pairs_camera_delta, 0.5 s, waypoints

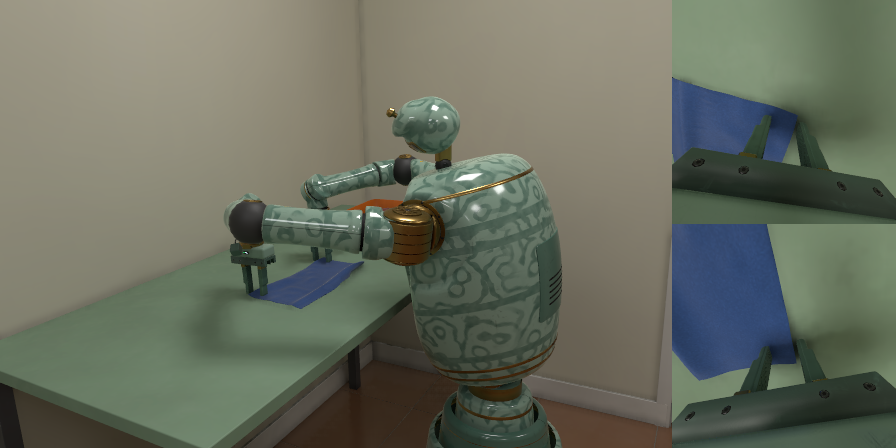R -41 100 1805, 8 97 24, -85 -6 53, 36. L -206 171 1555, 8 97 23, -85 -5 52, 36. Base. Camera 548, -5 -97 -24

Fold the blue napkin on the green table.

R: position x=+0 y=+4 z=+1 rotation rx=+0.0 ry=+0.0 rz=+0.1 | L: position x=+0 y=+4 z=+1 rotation rx=+0.1 ry=+0.0 rz=+0.0 | base forward=+0 left=+0 turn_left=+0.0
